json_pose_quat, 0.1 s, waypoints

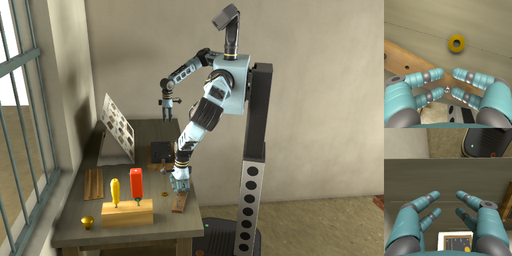R 445 -261 101, 1 -1 -100, -34 94 -1, 28, tips 19 -22 131, 19 22 131, -19 22 131, -19 -22 131. L 208 355 11, 8 5 -100, 56 -83 0, 12, tips 19 14 109, 19 -14 109, -19 -14 109, -19 13 109. Base. Camera -80 1470 830, 19 -90 -40, -98 -22 2
{"right": {"position": [0.445, -0.261, 0.101], "rotation": [0.004, -0.175, 0.985, -0.006], "gripper": 0.028, "thumb": [0.019, -0.022, 0.131], "index": [0.019, 0.022, 0.131], "middle": [-0.019, 0.022, 0.131], "ring": [-0.019, -0.022, 0.131]}, "left": {"position": [0.208, 0.355, 0.011], "rotation": [0.014, -0.955, -0.295, -0.044], "gripper": 0.012, "thumb": [0.019, 0.014, 0.109], "index": [0.019, -0.014, 0.109], "middle": [-0.019, -0.014, 0.109], "ring": [-0.019, 0.013, 0.109]}, "base": [0.000, 0.000, 0.000]}

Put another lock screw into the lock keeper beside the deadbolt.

{"right": {"position": [0.445, -0.261, 0.100], "gripper": 0.029, "thumb": [0.019, -0.023, 0.131], "index": [0.019, 0.021, 0.131]}, "left": {"position": [0.209, 0.355, 0.011], "gripper": 0.005, "thumb": [0.019, 0.009, 0.109], "index": [0.019, -0.009, 0.109], "middle": [-0.019, -0.009, 0.109], "ring": [-0.019, 0.008, 0.110]}}
